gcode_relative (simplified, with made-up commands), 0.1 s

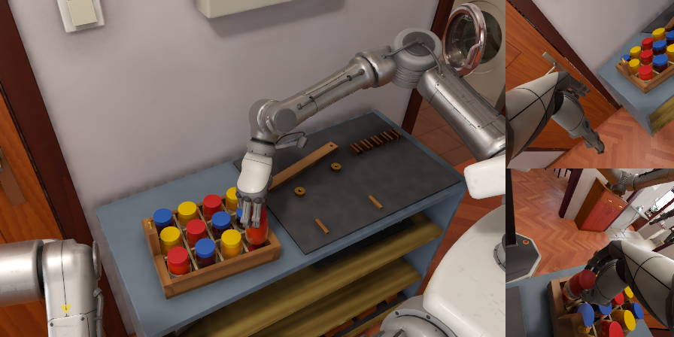R 537 80 154, 0 0 -100, -49 87 0, 39, tips 14 23 134, 26 78 135, 6 78 135, -12 47 60. L 548 517 265, 0 0 -100, -94 34 0, 104, tips 9 10 133, 25 -112 135, 7 -113 135, -11 -113 131. Base. Camera 18 555 944, 55 -49 -68, -65 -76 2

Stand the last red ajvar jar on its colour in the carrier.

T1 G91 G1 X0.5 Y0.1 Z-2.7 A0.0 B0.0 C0.0 S24.7
T1 M100 (thumb) -1.0 -3.0 1.0
T1 M100 (index) -0.1 1.1 0.0
T1 M100 (middle) 1.0 1.1 0.0
